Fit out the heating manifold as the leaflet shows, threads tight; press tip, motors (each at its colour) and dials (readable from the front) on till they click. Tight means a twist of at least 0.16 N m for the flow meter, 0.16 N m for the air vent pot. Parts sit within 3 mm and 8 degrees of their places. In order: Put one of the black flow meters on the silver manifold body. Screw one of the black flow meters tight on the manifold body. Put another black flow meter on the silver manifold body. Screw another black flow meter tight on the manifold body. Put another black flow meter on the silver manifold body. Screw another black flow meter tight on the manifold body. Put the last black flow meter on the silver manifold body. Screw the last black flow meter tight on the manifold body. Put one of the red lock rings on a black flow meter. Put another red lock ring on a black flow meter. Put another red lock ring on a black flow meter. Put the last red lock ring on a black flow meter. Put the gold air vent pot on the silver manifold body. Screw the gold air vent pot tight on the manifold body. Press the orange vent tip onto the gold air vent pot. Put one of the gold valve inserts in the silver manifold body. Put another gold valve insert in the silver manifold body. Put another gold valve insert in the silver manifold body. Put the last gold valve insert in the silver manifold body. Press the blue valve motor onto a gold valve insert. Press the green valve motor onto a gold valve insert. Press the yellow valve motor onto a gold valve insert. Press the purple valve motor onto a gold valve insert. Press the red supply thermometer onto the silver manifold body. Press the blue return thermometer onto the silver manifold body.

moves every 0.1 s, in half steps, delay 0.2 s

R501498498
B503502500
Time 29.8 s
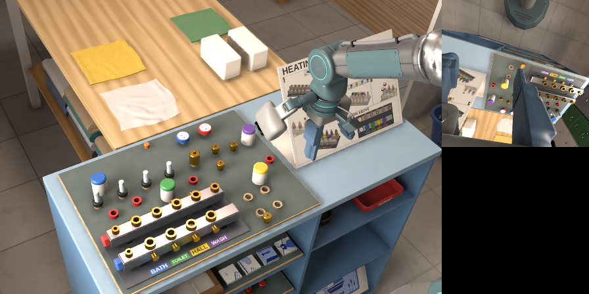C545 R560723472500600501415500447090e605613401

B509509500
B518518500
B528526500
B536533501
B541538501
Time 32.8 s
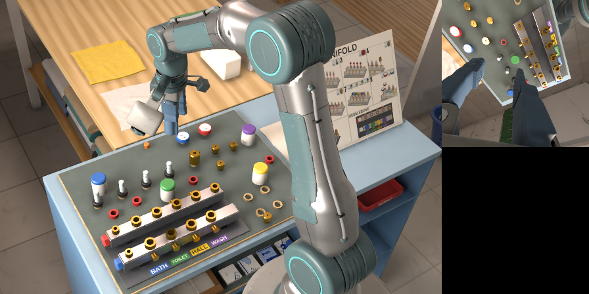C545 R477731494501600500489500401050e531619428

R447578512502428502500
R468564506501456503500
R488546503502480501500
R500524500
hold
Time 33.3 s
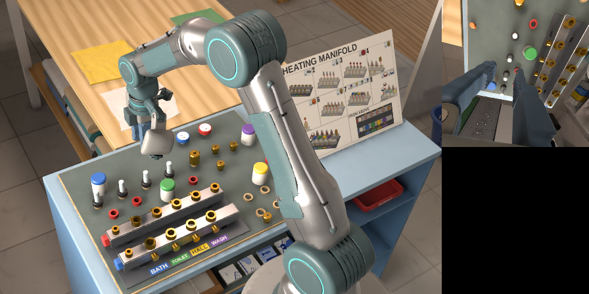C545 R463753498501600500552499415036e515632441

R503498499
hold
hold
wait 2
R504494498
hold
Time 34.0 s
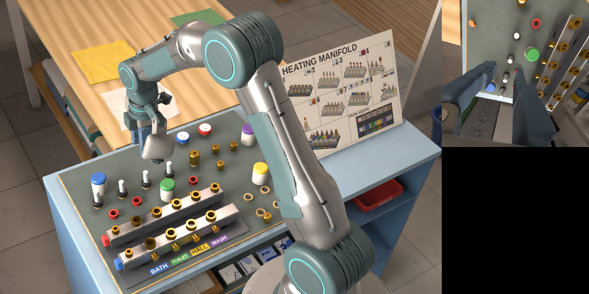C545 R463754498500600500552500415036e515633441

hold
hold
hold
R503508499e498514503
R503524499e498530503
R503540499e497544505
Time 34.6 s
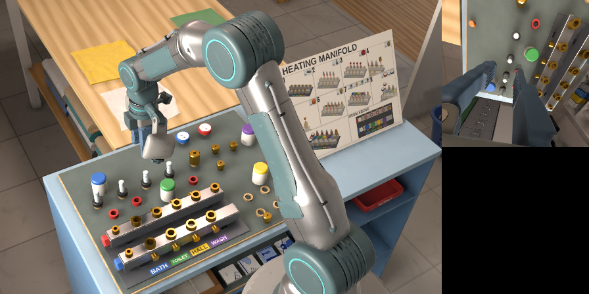C545 R463754498500600500552500415036e515633441

R501546498e496548507
R501548498e496548507
R501542498e497546505
R504536498e499544502
R504524498e503538499
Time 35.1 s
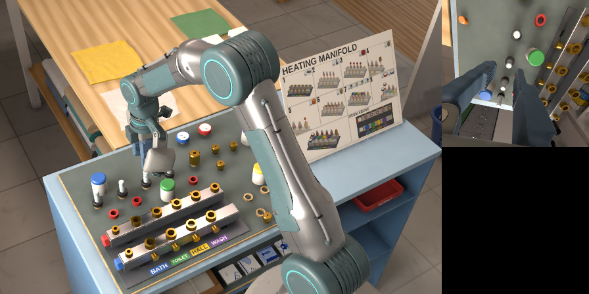C545 R463766498500600500552500415036e514642441

hold
hold
R500496500
hold
hold
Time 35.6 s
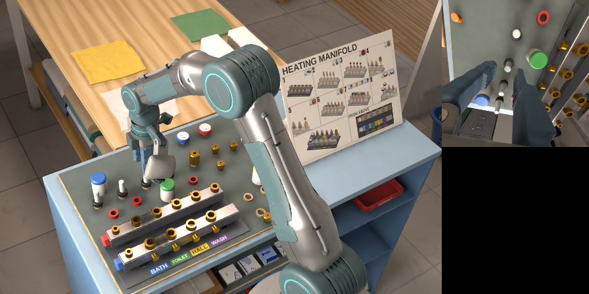C545 R463770498500600500552500415036e515649441

R503506499499498502500
R503518499
R502536501
R503550499
R503556499
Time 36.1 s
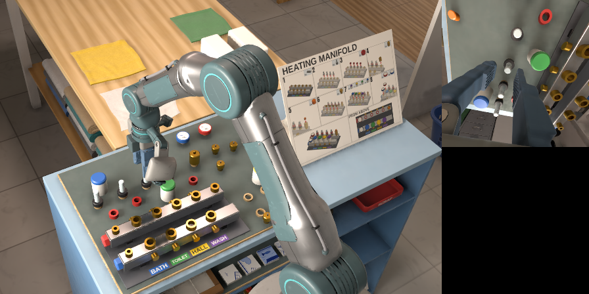C545 R463775498500600500553500415036e513651443

R503554499
R502538501
R500522500
R500508500
hold
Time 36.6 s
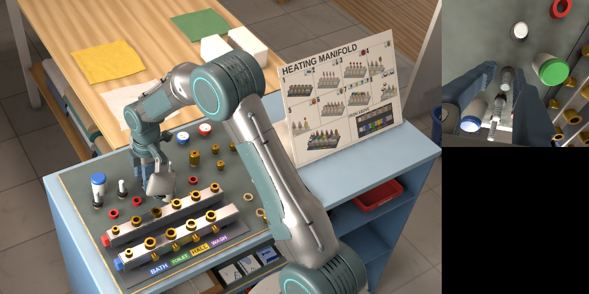C545 R463787498500600500553500415036e509657447

R503500499
R503498499500500500482
hold
hold
hold
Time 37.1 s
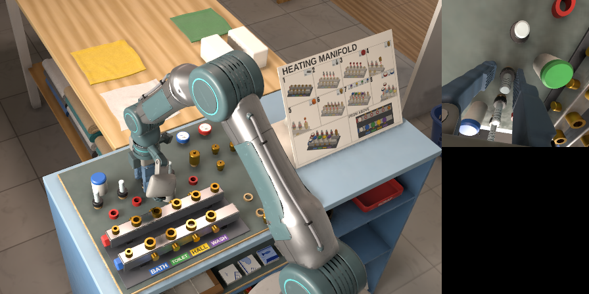C545 R463788498500600500553500415026e509657448

hold
R501498498500500500493
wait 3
R503478499
R503456495500494500500
R503430483502478501500
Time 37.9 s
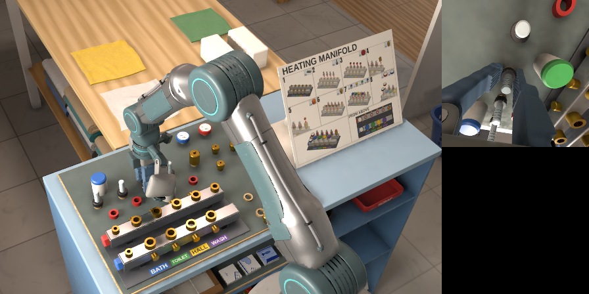C545 R463786498500600500553500415025e510656447

R501418468502458501500
R501434447500432500500
R501464432498412499500
R499486425497402500500
R499494422498398501500
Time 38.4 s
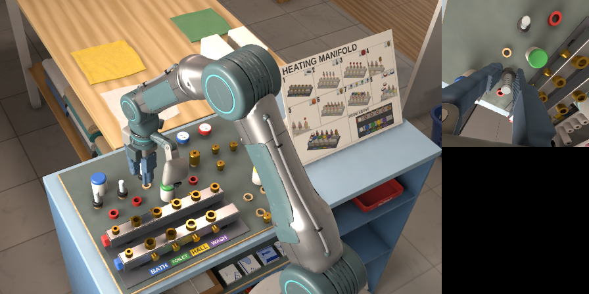C545 R463771488500600500587501451025e516646436

R501496422500396500500
R502496423500400500500
R502498434500412500500
R503498447499428502500
R502500466497456501500
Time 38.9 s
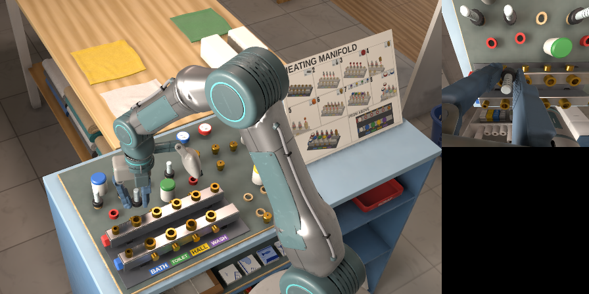C545 R462770468500600500591500541025e517640425

R502500485498480499500
R502500494500492500500
hold
hold
hold
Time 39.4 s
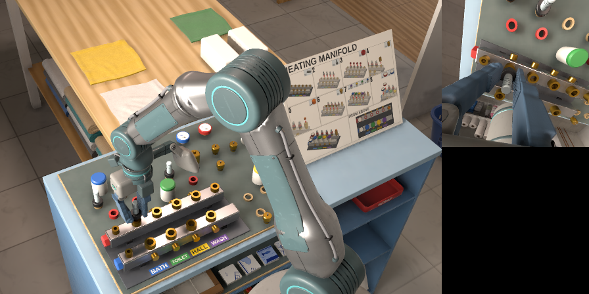C545 R462771463500600500580500560025e517639423

hold
R502500501
R502504501
R503508502500502500500
R502508501
R503508500
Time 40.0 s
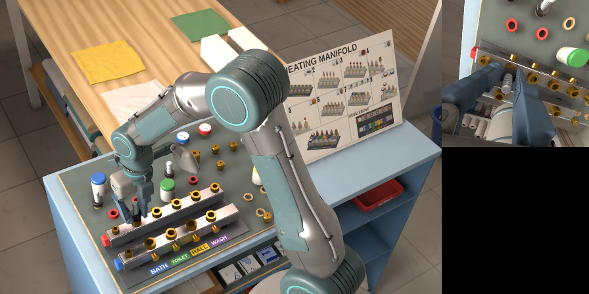C545 R462772463500600500580500560025e517640424

R503506500
R503506500
hold
hold
R505500496500544500500
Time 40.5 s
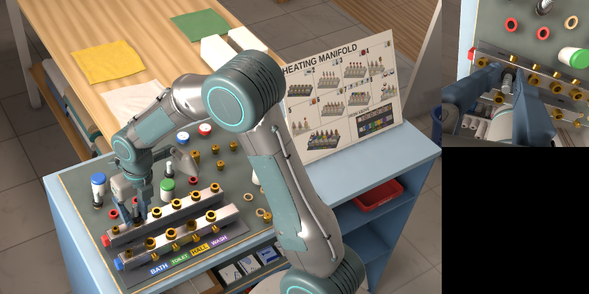C545 R462774463500600500580500559025e516641424

R507498490500590500500
R506498489500606500500
R504498489500606500500
R501498490500606500500
R499498490498606500500
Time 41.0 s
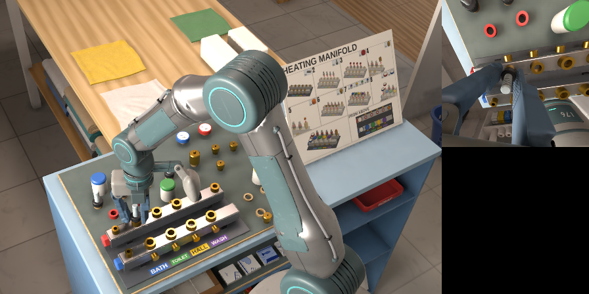C545 R462774461500600500600500490025e516640423

R497498490498606501500
R494498494500606500500
R493498495500606500500
R491498498499606502500
R491498500499606502500
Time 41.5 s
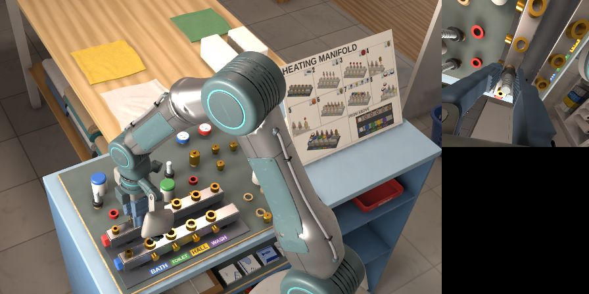C545 R461774458500600500545500411025e515640422

R491498502500606500500
R492498506500606500500
R493498507500606502500
R495498510501606502500
R496498512500606500500
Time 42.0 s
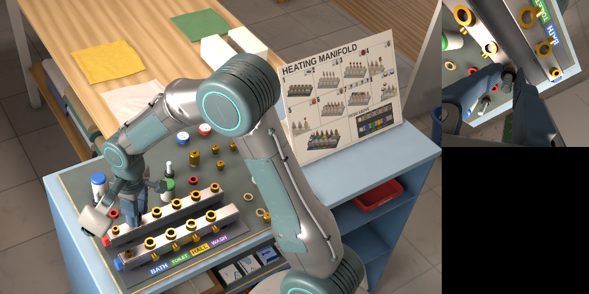C545 R458774458500600500457500410025e514641422

R498498513501606501500
R501498513502604501500
R503498514503604499500
R505498513502606498500
R508498514502606498500
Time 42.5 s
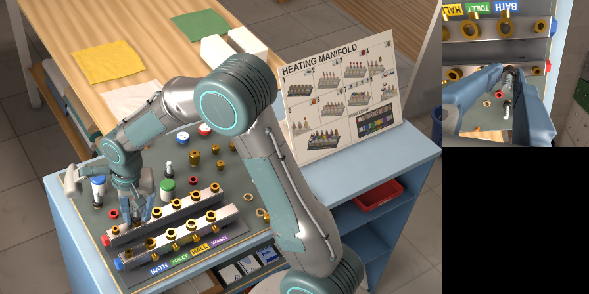C545 R456774461500600499400500497025e513642424

R510498512502606498500
R513498512501606497500
R516498509501604497500
R516498507500604497500
R517498504499606497500
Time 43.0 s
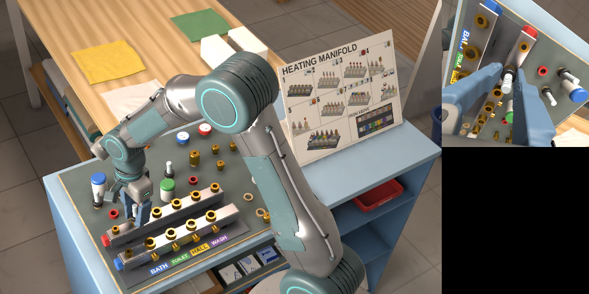C545 R458774464499600500445499583025e513642425

R516498502499606497500
R516498499498602498500
R514498500498582498500
R512498499497558497515
R509498501497530499507
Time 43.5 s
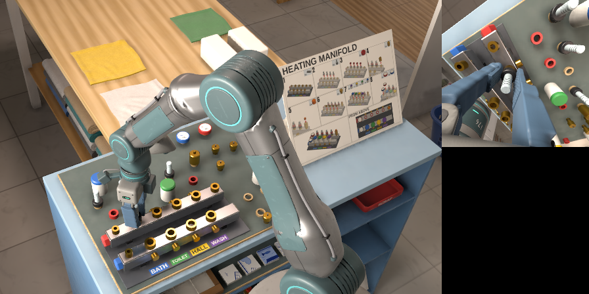C545 R460774464499600501534500594025e515641425

hold
R504498500499500498500
R503498496499496498500
R501498497500484500500
R499498503500470500500
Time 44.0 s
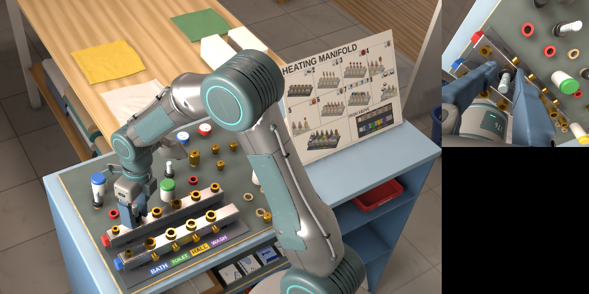C545 R461774464500600500546500589032e515641425

R499496503500464500500
R498496501500464500500
R498496501501464502500
R498498500500460502500
R494498501500434502500
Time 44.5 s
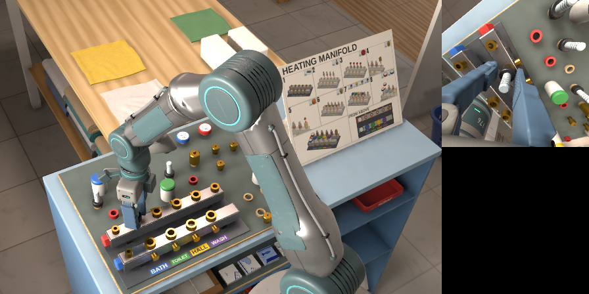C545 R460774465500600500519500598032e514642425

R490498499500406500500
R490498495500394500500
R491498494499392502500
R493498492499390502500
R493498489499390502500
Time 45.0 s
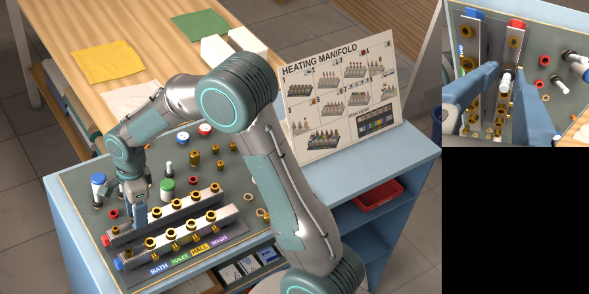C545 R457774464500600500437500578032e513642425

R494496487498392501500
R499496485499392503500
R503496487501392502500
R505498488500392502500
R508498487500392500500
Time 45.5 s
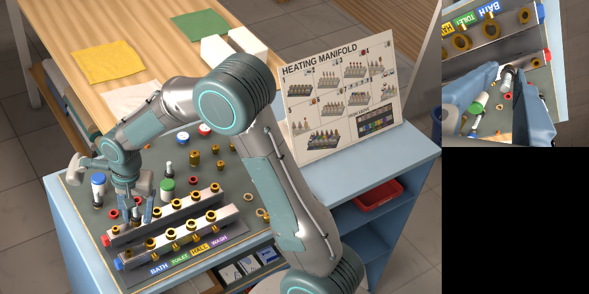C545 R456774461500600500401500485032e512642424

R511498487500392500500
R515498488497390501500
R517498491497390500500
R515498494500392500500
R516496498500392500500
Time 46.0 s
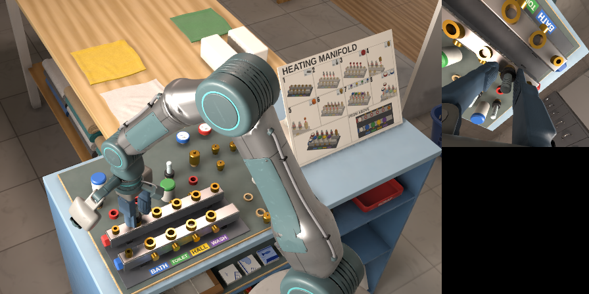C545 R458774458499600500453500412032e513641422

R516496501500392500500
R516498502500392500500
R515498506500392500500
R514498508500392500500
R512498511500390500500
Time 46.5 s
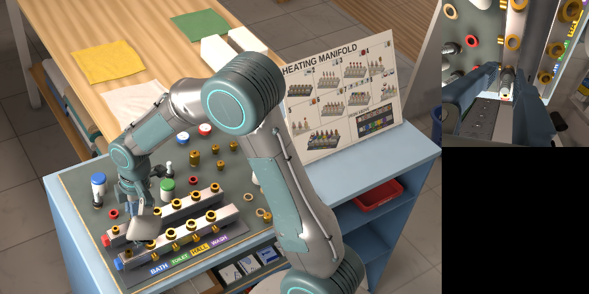C545 R461774458500600500552500414032e515640422

R509498510500390500500
R506496510500392500500
R504496511500392500500
R501498514500392502500
R499498512500396502500
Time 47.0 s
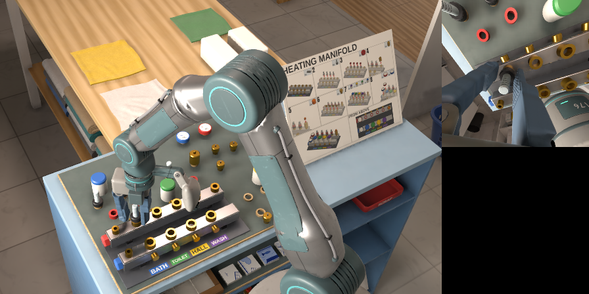C545 R463774462500600499599500511032e516640424

R498498508502416501500
R496498503502440501486
R497498500502470501500
R500498500500492500500
hold
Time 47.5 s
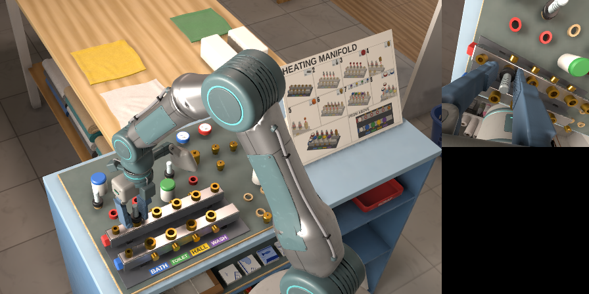C545 R462774464500600500570501571028e515641425

hold
R504496501
R504496501501500501493
hold
hold
R507496496500548500500
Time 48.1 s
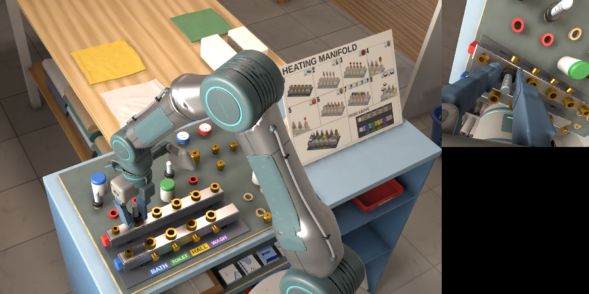C545 R462774463500600500570500572025e515641425

R509496492500594500500
R509496489500610500500
R505496489500610500500
R503496488498610500500
R500496490498610500500
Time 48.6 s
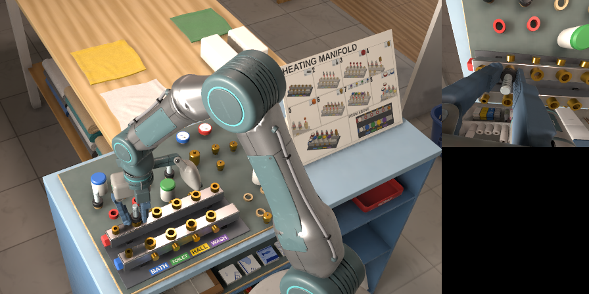C545 R462774462500600500599500515025e516640423

R498496490500610500500
R494496491500610500500
R494496494498610501500
R493496496499610501500
R491496499500610500500
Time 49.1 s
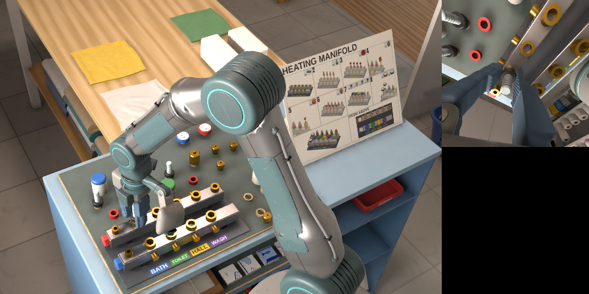C545 R461774459500600500563500422025e515640422

R491496501500610500500
R491496505500610502500
R492496506500610502500
R494496510500610500500
R495496512500610500500
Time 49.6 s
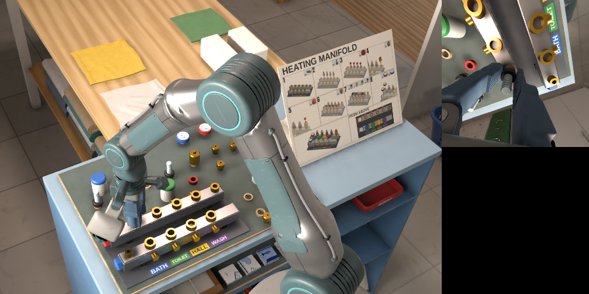C545 R459774458500600500475500403025e514641422

R497496512501610502500
R500496513503608500500
R502496514503608499500
R506496514502610499500
R507496515502610498500
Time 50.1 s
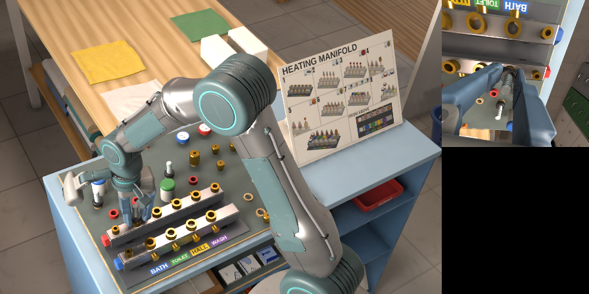C545 R456775461500600499402500482025e512642424

R510496513502610498500
R513496512501608497500
R515496509501608497500
R515496507500610497500
R517496504499610497500
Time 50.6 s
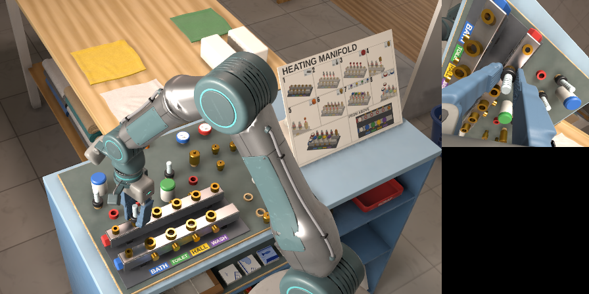C545 R457775463499600499427499568025e513642425

R516496502500608496500
R516496499499604496500
R514496498498584498500
R512496499498560498514
R509496501497532499507
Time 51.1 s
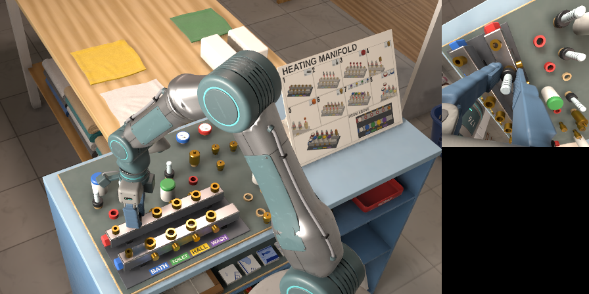C545 R460775464499600500528500596025e514641425

hold
hold
hold
hold
R502498499500492500500
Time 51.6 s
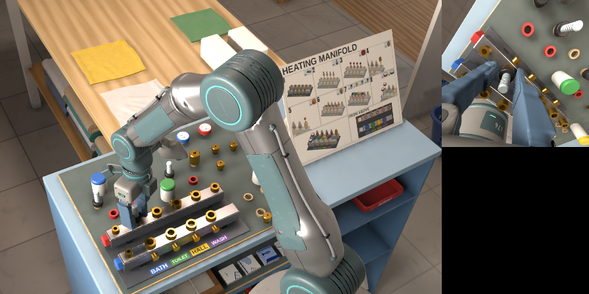C545 R461774465500600499547501588032e515641426

R498498501500454500500
R493498504501412502500
R488498502501394502500
R488496500500392502500
R490498495500392502500
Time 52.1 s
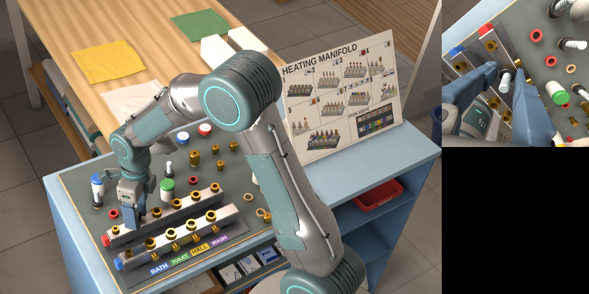C545 R460775465500600500504500600032e514642426

R491498494499390502500
R493498492499390502500
R493496489502392501500
R497496487501392502500
R499496485499392503500
